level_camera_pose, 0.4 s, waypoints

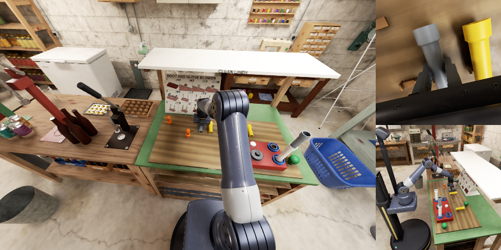R 93 672 598, 1 100 9, 99 0 -12, 25. Base. Camera 703, 0 73 68, 100 0 0
R523668400501600509599500488025 B500500500

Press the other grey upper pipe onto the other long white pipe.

R525657397506599509598495483001
